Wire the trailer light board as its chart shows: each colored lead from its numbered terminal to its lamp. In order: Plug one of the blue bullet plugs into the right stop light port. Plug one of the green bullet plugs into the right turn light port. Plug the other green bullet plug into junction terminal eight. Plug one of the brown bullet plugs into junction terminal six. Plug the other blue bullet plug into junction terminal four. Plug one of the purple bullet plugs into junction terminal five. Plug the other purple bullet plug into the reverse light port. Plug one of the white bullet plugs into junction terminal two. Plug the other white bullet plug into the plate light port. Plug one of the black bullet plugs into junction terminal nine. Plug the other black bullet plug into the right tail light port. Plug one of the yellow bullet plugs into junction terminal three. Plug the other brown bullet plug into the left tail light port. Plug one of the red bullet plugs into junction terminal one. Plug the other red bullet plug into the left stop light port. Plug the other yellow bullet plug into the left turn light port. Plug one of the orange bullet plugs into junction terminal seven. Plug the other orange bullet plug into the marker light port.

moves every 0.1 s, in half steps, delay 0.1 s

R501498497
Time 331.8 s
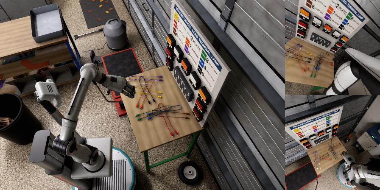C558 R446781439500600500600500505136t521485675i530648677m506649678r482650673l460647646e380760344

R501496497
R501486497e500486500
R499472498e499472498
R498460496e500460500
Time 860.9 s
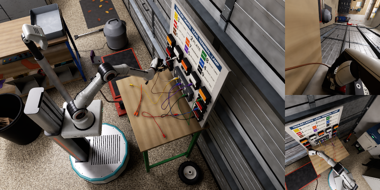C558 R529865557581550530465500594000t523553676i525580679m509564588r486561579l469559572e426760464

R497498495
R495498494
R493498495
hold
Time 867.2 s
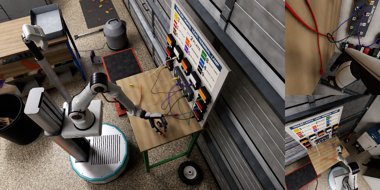C558 R517874407543550425587500549008t521545677i522587679m509562606r486557594l470555585e420742431

R505532491500510500500
R505528493500508500500
R500524496
R499518498499502498500
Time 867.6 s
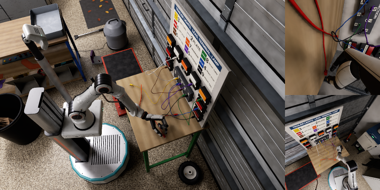C558 R518881405538550422590500544008t521545677i522587679m509562606r486557594l470555585e426748432

R497512499
R498510501
hold
hold
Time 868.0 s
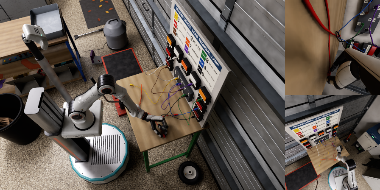C558 R518884404537550422590500543008t521545677i522587679m509562606r486557594l470555585e429750433

R499498498
hold
Rt500503500i500496500
R497500499t500506500i500494500
R497502499i501493500
Rt500505500i501493500
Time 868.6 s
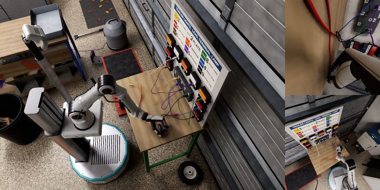C558 R518885404537550422590500543004t521548677i522584679m509562606r486557594l470555585e430751433

Rt500501500i500497500
Rt501508498i501491497m500500498r500500499l500500499
Rt502516494i503484493m500499495r500500496l500500496
Rt503522492i504479491l501500496
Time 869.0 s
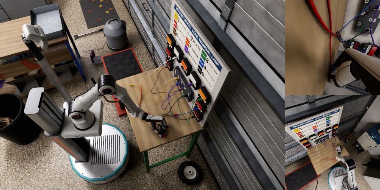C558 R518885404537550422590500543000t521550677i522581679m509562605r486557593l470555584e430751433

Rm500500495r500500496l501501496
Ri503479492m500500495r500500496l501501496
Rr500500496
Rt503521493m500500496r500501496l500501497
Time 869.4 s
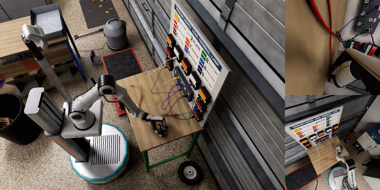C558 R518885404537550422590500543000t521552676i523580678m509562599r486557588l470556579e430751433

Rm500500496r500501496l500501497
R498498501
Rm500500496r499501496l500501497
hold
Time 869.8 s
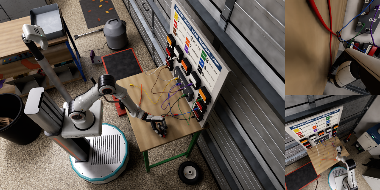C558 R518885404537550422590500543000t521552676i523580678m509562594r486558583l470557575e430751433

Rm500501496r499502498l500501498
hold
Rm500502498r500502499l500501499
R497490499
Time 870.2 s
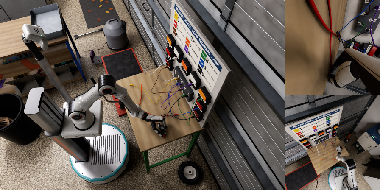C558 R518885405537550422590500543000t521552676i523580678m509563590r486559581l469559573e430751433

R497474499m500501499r500502498
R495456498500498500500
R491440495498494501500
R487428491497486499500
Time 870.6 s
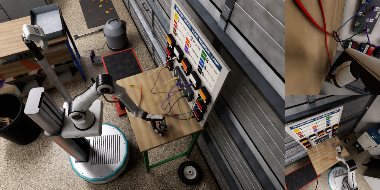C558 R518880405538550422590500544000t521552676i523580678m509564589r486561579l469559572e426747432

R483420488496478497500
R480418485494472496500
R478422486494470496500
R479426488496472495500
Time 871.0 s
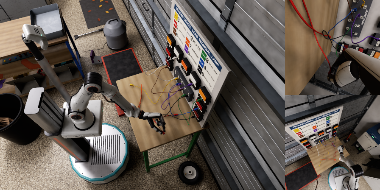C558 R515863403551546427582500557000t521552676i523580678m509564589r486561579l469559572e411736426

R480426487495472494500
R481426489495472494500
R482430491495474494500
R485430492494474492500
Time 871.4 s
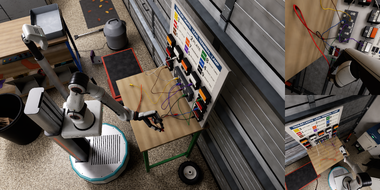C558 R512847402567540438568500574000t521552676i523580678m509564589r486561579l469559572e394728421

R485434492493474490500
R485432492492474488500
R483430493491472486500
R483426493493470486500
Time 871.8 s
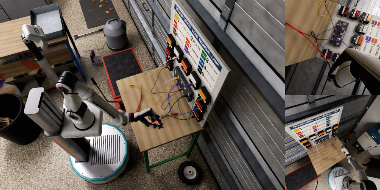C558 R510831401581532451552500586000t521552676i523580678m509564589r486561579l469559572e380724420

R485424492495468485500
R485424492494468483500
R485420492493468481500
R481416493495468480500
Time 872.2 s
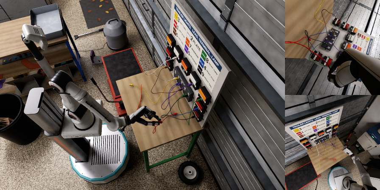C558 R506814401594519470530500595000t521552676i523580678m509564589r486561579l469559572e372724421

R480412494498468481500
R476412496499468480500
R474408497499468479500
R471408500500468478500
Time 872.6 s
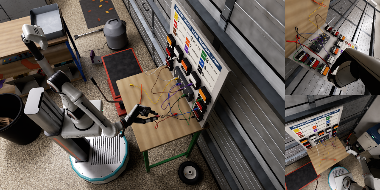C558 R502795401600505494506500600000t521552676i523580678m509564589r486561579l469559572e370723421

R470410501502468477500
R468412502503468479500
R467414505505470478500
R466416508505472478500
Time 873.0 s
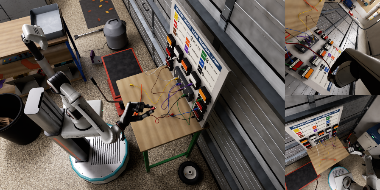C558 R495774403598491517483500599000t521552676i523580678m509564589r486561579l469559572e371724420

R466418508506474480500
R470424508506478484500
R475432508505482487500
R477440507504488489500
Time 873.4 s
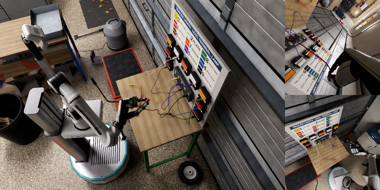C558 R487756405592478533466500594000t521552676i523580678m509564589r486561579l469559572e371724419

R478448506503492492500
R481456507502494495500
R487464506
R491476504
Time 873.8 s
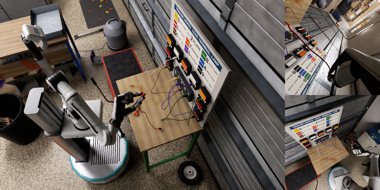C558 R482745407588474539460500592000t521552676i523580678m509564589r486561579l469559572e368723422

R496490502
hold
R500500500501498497500
hold
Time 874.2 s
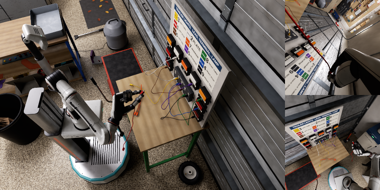C558 R481742408588473539460500591000t521552676i523580678m509564589r486561579l469559572e367723423

hold
hold
Rt504521493
hold
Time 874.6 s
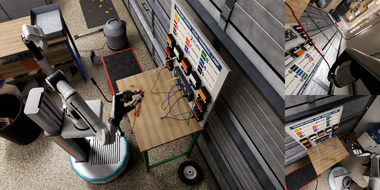C558 R481742408588472540459500591000t521552676i523580678m509564589r486561579l469559572e368723422

hold
hold
hold
hold
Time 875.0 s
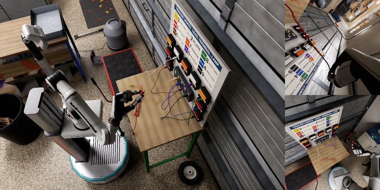C558 R481742408588472540459500591000t521552676i523580678m509564589r486561579l469559572e368723422

hold
hold
hold
hold
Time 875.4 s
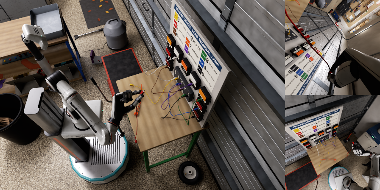C558 R481742408588472540459500591000t521552676i523580678m509564589r486561579l469559572e368723422

hold
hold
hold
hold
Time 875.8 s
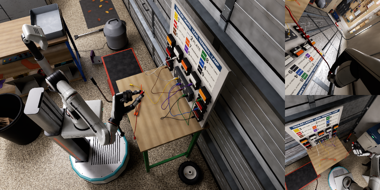C558 R481742408588472540459500591000t521552676i523580678m509564589r486561579l469559572e368723422

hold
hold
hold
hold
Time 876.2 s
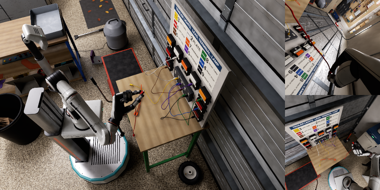C558 R481742408588472540459500591000t521552676i523580678m509564589r486561579l469559572e368723422

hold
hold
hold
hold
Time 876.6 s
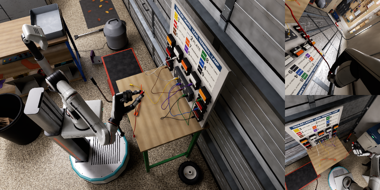C558 R481742408588472540459500591000t521552676i523580678m509564589r486561579l469559572e368723422

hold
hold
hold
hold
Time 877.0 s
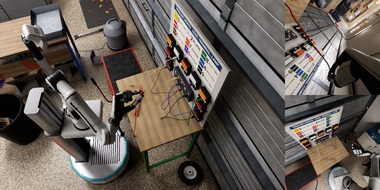C558 R481742408588472540459500591000t521552676i523580678m509564589r486561579l469559572e368723422

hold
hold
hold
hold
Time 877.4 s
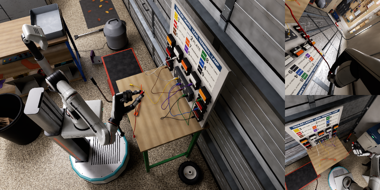C558 R481742408588472540459500591000t521552676i523580678m509564589r486561579l469559572e368723422

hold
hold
R490488503
R478476506
R468468516
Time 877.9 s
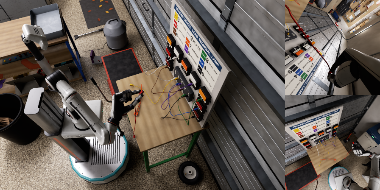C558 R480740408588472540459500591000t521552676i523580678m509564589r486561579l469559572e367723423

R466466525
R472472538
R481484549500500500500
R489500556
